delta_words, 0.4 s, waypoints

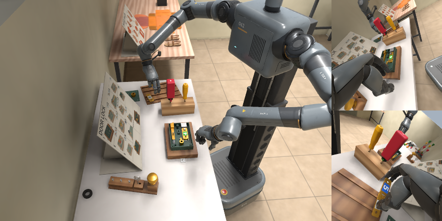R -71 895 1153, 3 100 4, 32 3 -95, 71, tips 17 4 124, 28 91 124, 6 91 125, -13 41 62. L 176 862 694, -1 100 -1, 62 0 -78, 34, tips 17 -22 124, 26 -72 124, 6 -72 125, -13 -40 66. Base. Camera 1005, 0 69 73, 100 1 0

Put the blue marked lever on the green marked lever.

R right 6 up 18 near 107 tipaway 1 cw 6 tipleft 1 close 15t502505500i500497501m500498500r500500500 L right 0 close 1t500500500i500501500r500500500
